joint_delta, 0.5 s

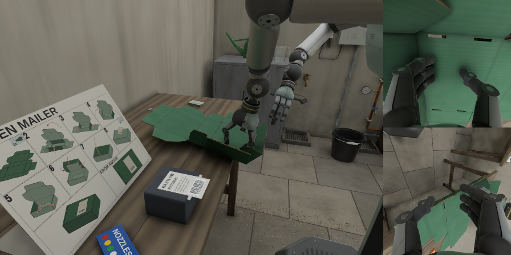R joints 64 77 -106 128 -21 -3 29, 366 -159 59, 20 67 -71, -15 74 65, 50, tips 0 -34 145, 23 33 147, 0 33 147, -23 33 147. L joints 95 12 -125 103 -55 -17 -2, 494 49 22, 24 0 -97, 97 -2 24, 50, tips 0 34 145, 23 -33 147, 0 -33 147, -23 -33 147. Torso joints 821. Base. Camera 384 833 460, 31 -85 -43, -94 -34 -1

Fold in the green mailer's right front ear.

R516429530442477508542500t500500499i500500500m500500500r500500500 L492496495490505495496504t500500500i500500501m500497500r500498501 B500500500
